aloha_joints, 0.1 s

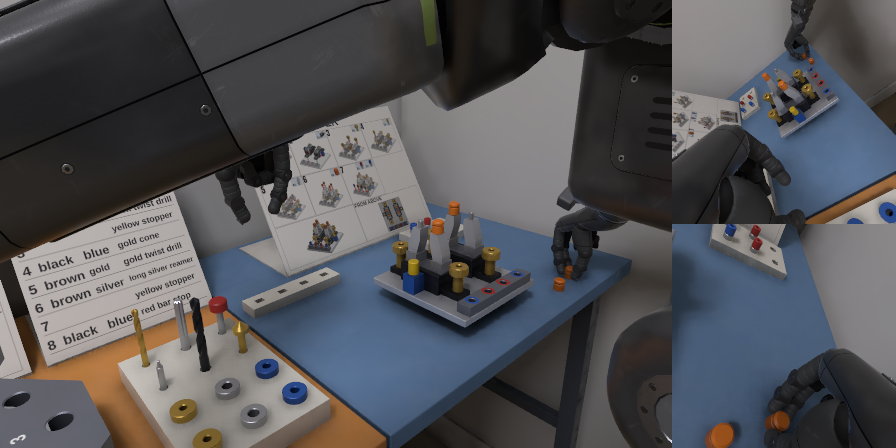R joints -7 42 -20 114 6 -66 55, 370 -308 16, 0 1 -100, 95 -31 0, 12, tips 15 31 124, 24 58 126, 6 58 125, -10 40 66, -21 40 59. L joints 32 67 -26 116 98 -76 -39, 360 263 251, 0 1 -100, -26 96 1, 14, tips 15 -26 124, 15 -67 126, 6 -43 74, -10 -40 66, -21 -39 59. Torso joints 397. Base. Camera -147 421 425, 84 -42 -36, -46 -89 -4
[0.551, 1.166, -0.449, 2.030, 1.713, -1.335, -0.677, 0.14, 0.015, -0.026, 0.124, 0.015, -0.067, 0.126, 0.006, -0.043, 0.074, -0.010, -0.040, 0.066, -0.021, -0.039, 0.059, -0.117, 0.729, -0.357, 1.995, 0.104, -1.152, 0.964, 0.12, 0.015, 0.031, 0.124, 0.024, 0.058, 0.126, 0.006, 0.058, 0.125, -0.010, 0.040, 0.066, -0.021, 0.040, 0.059, 0.397, 0.000, 0.000, 0.000]

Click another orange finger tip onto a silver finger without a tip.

[0.551, 1.166, -0.449, 2.030, 1.713, -1.335, -0.677, 0.14, 0.015, -0.026, 0.124, 0.014, -0.066, 0.126, 0.006, -0.043, 0.074, -0.010, -0.040, 0.066, -0.021, -0.039, 0.059, -0.116, 0.729, -0.356, 1.995, 0.105, -1.152, 0.964, 0.00, 0.017, 0.047, 0.120, 0.023, 0.052, 0.123, 0.005, 0.051, 0.123, -0.010, 0.040, 0.064, -0.021, 0.040, 0.056, 0.397, 0.000, 0.000, 0.000]
